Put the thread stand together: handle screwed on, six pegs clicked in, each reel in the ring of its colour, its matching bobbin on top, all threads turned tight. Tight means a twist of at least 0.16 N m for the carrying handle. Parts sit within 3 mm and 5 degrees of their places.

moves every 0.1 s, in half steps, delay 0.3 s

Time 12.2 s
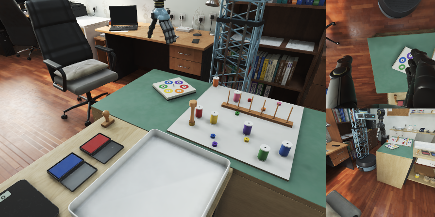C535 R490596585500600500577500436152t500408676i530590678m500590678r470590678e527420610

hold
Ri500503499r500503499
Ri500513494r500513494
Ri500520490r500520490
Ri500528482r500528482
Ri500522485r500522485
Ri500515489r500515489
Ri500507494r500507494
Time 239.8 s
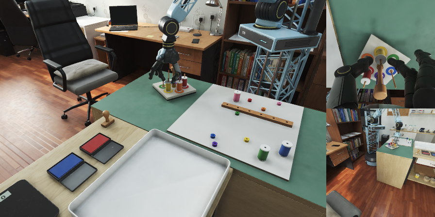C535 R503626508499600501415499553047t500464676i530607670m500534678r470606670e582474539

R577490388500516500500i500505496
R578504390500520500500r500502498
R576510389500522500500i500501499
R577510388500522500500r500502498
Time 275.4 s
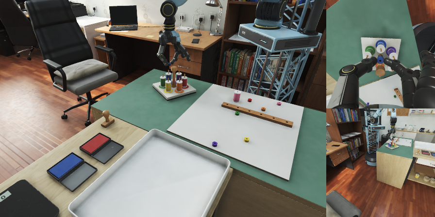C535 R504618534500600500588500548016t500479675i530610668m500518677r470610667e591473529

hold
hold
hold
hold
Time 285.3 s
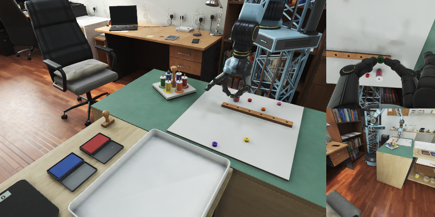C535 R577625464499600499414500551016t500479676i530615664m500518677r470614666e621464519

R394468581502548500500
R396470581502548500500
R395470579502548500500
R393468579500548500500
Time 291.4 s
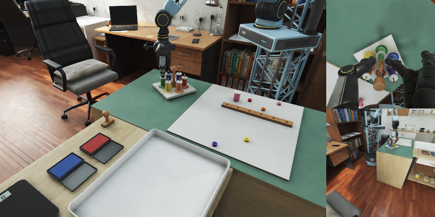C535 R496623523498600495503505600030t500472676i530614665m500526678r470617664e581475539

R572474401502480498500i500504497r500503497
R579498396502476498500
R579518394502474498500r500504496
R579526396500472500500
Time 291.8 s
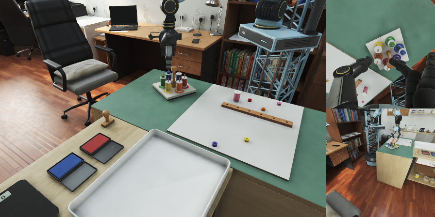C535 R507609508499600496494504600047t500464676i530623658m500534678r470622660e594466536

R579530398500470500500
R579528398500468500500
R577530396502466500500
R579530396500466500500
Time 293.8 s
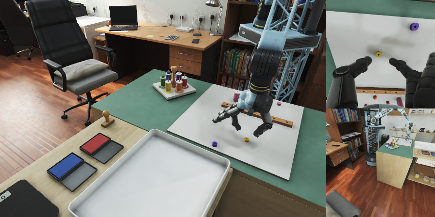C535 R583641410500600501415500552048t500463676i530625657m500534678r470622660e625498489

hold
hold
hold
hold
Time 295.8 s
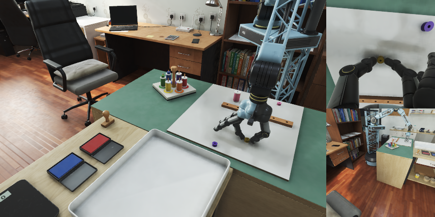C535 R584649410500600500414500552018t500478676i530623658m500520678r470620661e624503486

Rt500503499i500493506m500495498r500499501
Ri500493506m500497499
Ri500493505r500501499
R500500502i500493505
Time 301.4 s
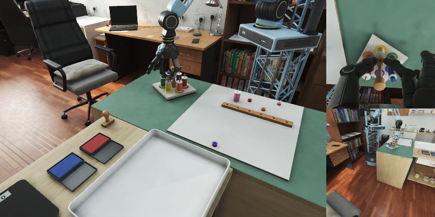C535 R503626510499600497415501552016t500479675i530611667m500518678r470610668e578474543

R500520502
R502516502
hold
R500502500498500502500
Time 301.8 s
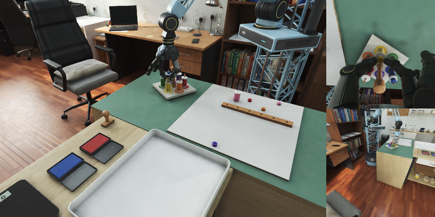C535 R502629510499600498414501552016t500479675i530611667m500518678r470610668e577476543

hold
R500500500500500500500
R500500500
hold
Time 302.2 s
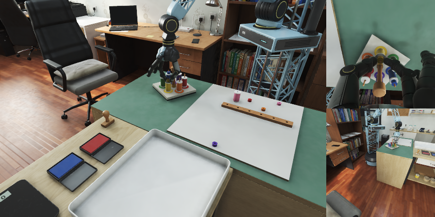C535 R503630510498600497415500552016t500479675i530611667m500518678r470610668e576476543

hold
hold
Rt500501500m500498500
R500500500500502500500t500499500m500499500
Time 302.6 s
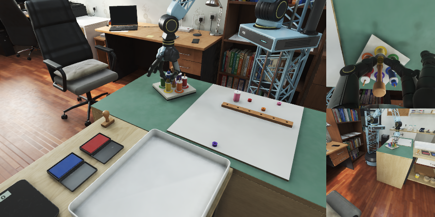C535 R503630510499600497414501552016t500479675i530611667m500518678r470610668e576476543

Rm500501500
R500500500500500500500t500499500
R500498500t500499500m500502500
R500494500t500498500
R500482500t500495500i500501499m500505500r500501499
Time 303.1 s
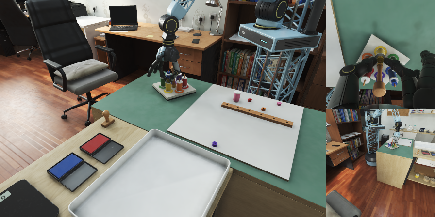C535 R503630510499600497415501553017t500478676i530611667m500518678r470610668e576476543

R504464499t500491500i500507495m500509500r500508495
R519436493t500489500i500510492m500512500r500511492
R541414485500502500500t500489500i500510493m500511500r500511492
R574422472500506500500i500508494r500506495
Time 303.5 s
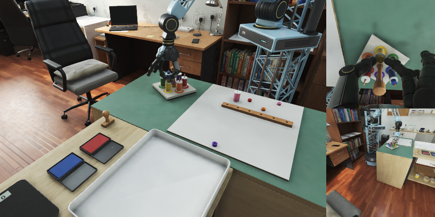C535 R503627510499600497415500552023t500475676i530611667m500522678r470610668e578474544

R605448459502510498500t500496500
R622476452502514498500i500502498r500504497
R626490451502518498500
R628502453502520498500
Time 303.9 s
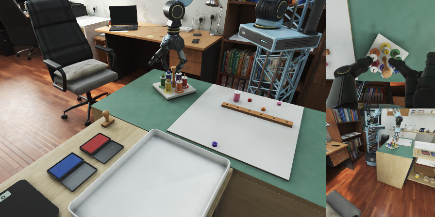C535 R514612506498600496416500555046t500464676i530623658m500534678r470622660e593462544

R626508453502520498500
R626512451500522498500
R626510451500522498500
R626510453502522498500
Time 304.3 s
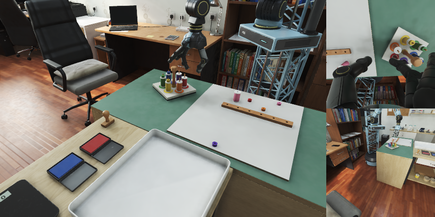C535 R541610496498600498425500566047t500464676i530624657m500534678r470623658e609455539

R626510453502522498500
R626510453500522498500
R624510453500522498500
R624514453500520498500
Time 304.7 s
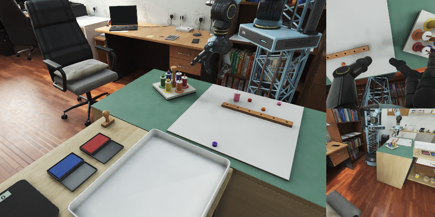C535 R567613486498600499437500577047t500464676i530624657m500534678r470623658e625453533

R624520453500520498500
R621532456500518498500
R613546457500514498500
R596570462500510498500
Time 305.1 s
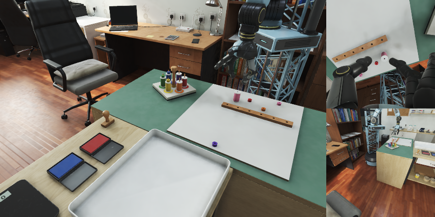C535 R594616476499600500450500587047t500464676i530624657m500534678r470623658e639453528

R574586470500506498500
R546586484
R521574494498500500500r500502498
R504554499
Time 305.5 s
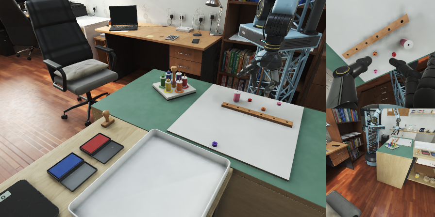C535 R617628467500600501459499591047t500464676i530624657m500534678r470623658e648461515

R500532500
R498514502
hold
hold
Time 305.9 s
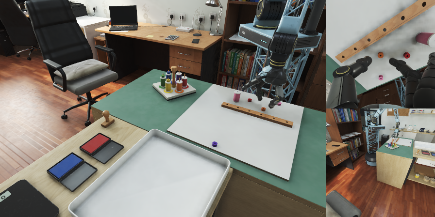C535 R621642466500600501460499592047t500464676i530624657m500534678r470623659e647468507

hold
hold
hold
hold
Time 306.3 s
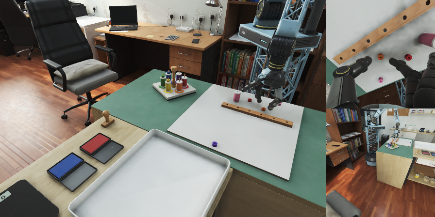C535 R621643466500600500460500591047t500464676i530624657m500534678r470623659e646468507

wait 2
R502510502t500504500m500497500r500502498
R504518503t500507500m500493500
R502524502t500510500m500490500
R500522500t500511500m500489500
R500516500t500512500m500488500
R500510500t500502499i500499501m500496499r500502498
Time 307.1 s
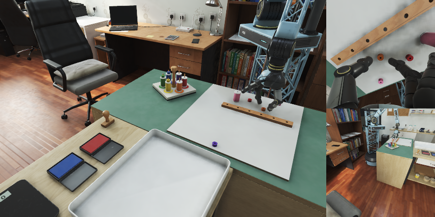C535 R622646466500600500460500591037t500469676i530624657m500529678r470622659e645470505

R500508502t500503499i500494505m500495499r500499501
R500506502t500502500i500501500m500498500r500503497
Rt500501500i500501499m500499500r500503497
Rt500502500i500499501m500498499r500501499
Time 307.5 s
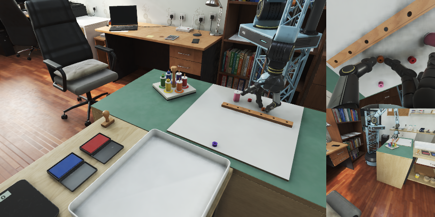C535 R622649466500600500460500591019t500477676i530624657m500520678r470622660e644472503

Ri500493505r500498501
Rt500503499i500492506m500496499r500498502
Ri500492506r500498501
Rm500497500
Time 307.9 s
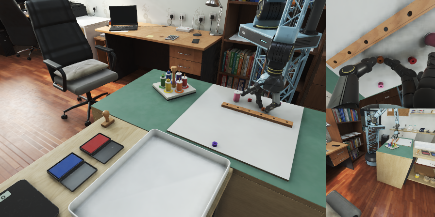C535 R622649466500600500460500591018t500478676i530622659m500518677r470620661e644472503

Ri500496503r500501499
Ri500497503
R500498500m500497499r500504497
R500486500i500498501
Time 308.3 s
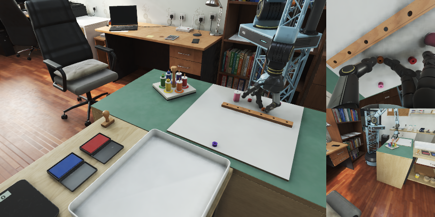C535 R622649466500600500460500591017t500478675i530614665m500518678r470613667e644472503

R498464502i500500499
R491432505
R480404509500498500500i500500499e513438567
R456396519500486500500
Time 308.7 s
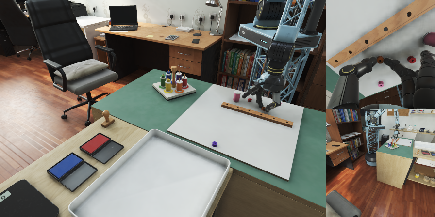C535 R622647466500600500460500591016t500478675i530611668m500518678r470614666e644472504

R430404530500474500500
R408426541502462498500
R396448547502454498500
R392470548502450500500
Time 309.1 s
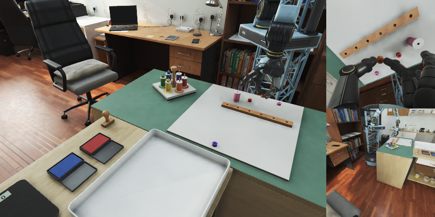C535 R615628469500600499453501588016t500478675i530610667m500518678r470615665e646460517

R396486547500450500500
R401494546500450500500
R403498544500450500500
R403498542502448500500
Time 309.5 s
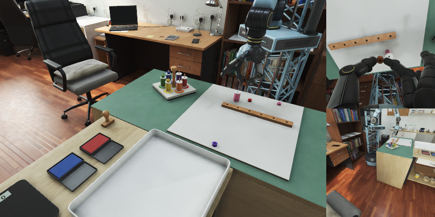C535 R591618479500600500423500564016t500478675i530610667m500518678r470615665e630453531

R403500544502446500500
R401500544500446500500
R399498545498446500500
R398498547500446500500
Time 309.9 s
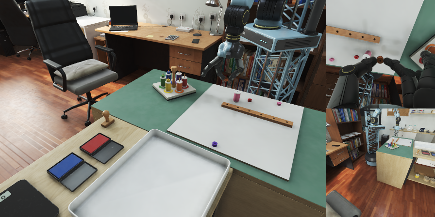C535 R570617489500600501405500530016t500478675i530610667m500518678r470615665e615454538

R394500548500446500500
R388500549500446500500
R383502553500450502500
R387504551500456502500
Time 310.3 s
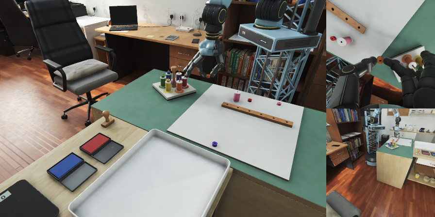C535 R551617497500600500400500495016t500478675i530610667m500518678r470615665e604456544

R401508546498466500500
R418512536500476500500
R445516525500486502500
R472518511500494502500
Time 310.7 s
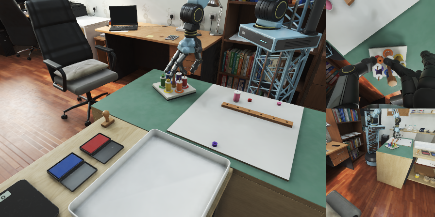C535 R525618509500600500409500458016t500478675i530610667m500518678r470615665e585462555

R493518505
R498510502
hold
hold
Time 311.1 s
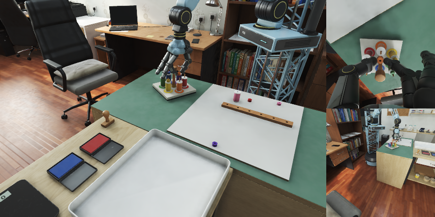C535 R517621512500600500412500452016t500478675i530610667m500518678r470615665e580466557

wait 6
R502500498
R503502496
R503502494498500502500
R505504493497500504500
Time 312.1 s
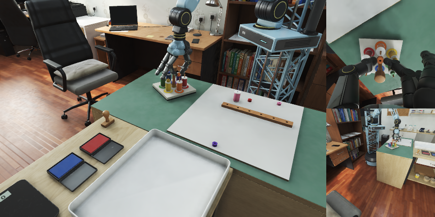C535 R517622512500600500412500453016t500478675i530610667m500518678r470615665e579466557

R505506493
R505506493498500502500
R503508494498500502500
R502506498
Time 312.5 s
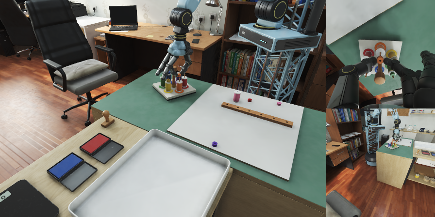C535 R518623511499600499412498453016t500478675i530610667m500518678r470615665e580466556

R500508498
R498508500
R500508502
R500506500
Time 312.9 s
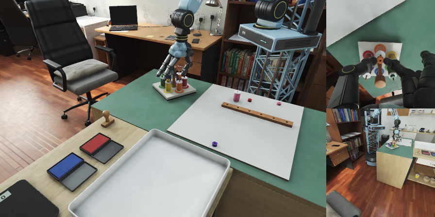C535 R518624510498600498412497453016t500478675i530610667m500518678r470615665e580466556

R500506500
hold
hold
hold
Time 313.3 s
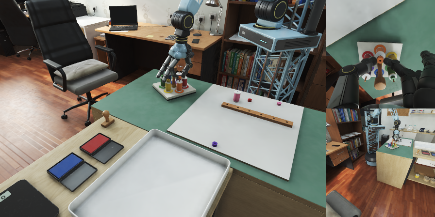C535 R518626510498600498412497453016t500478675i530610667m500518678r470615665e579468555

R500508500
R500518500
R500520500
R500516500
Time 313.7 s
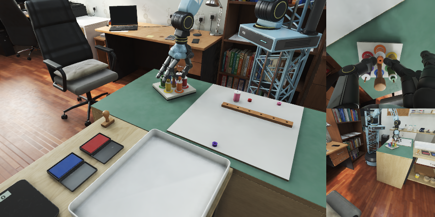C535 R518626510497600498412497453016t500478675i530610667m500518678r470615665e579468555

hold
hold
hold
hold
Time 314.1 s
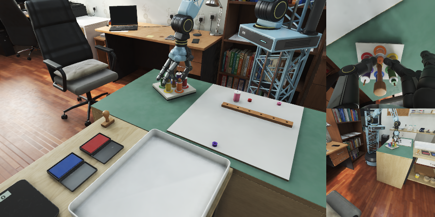C535 R518630510498600498412497453016t500478675i530610667m500518678r470615665e577470554

Rt500501500m500498500r500501499
Rt500499500m500499500r500501500
Rm500501500
Rt500499500r500501499
R500500500t500499500m500502500
R500496500t500498500r500499501
R500482500t500495500i500501499m500505500r500500501
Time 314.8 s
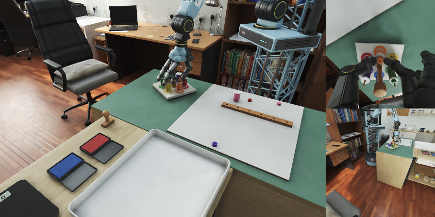C535 R518630510497600498412497453018t500477675i530610667m500519678r470615665e577470554

R506470499500498500500t500491500i500507495m500510500r500505496
R538466490500488500500t500488500i500511493m500512500r500507494
R576468481500476498500t500490500i500510493m500511500r500506495
R608484474502460498500i500507495
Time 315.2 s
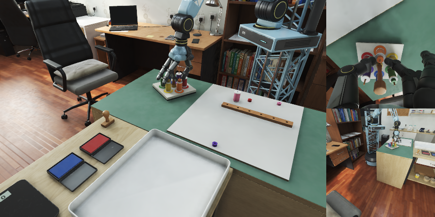C535 R518628510497600498412497453024t500475675i530611667m500522678r470615665e578469554

R621500470502444498500i500504497r500505496
R627510469502432498500r500505496
R627512469500424498500m500501500r500505496
R625514469500420498500
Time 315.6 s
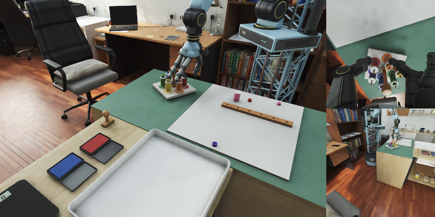C535 R539623505498600498429497430047t500464676i530623658m500534678r470620661e588461555

R623516471502420498500
R623516469502420498500i500500499
R625516469502420498500
R623518469500424498500i500501499
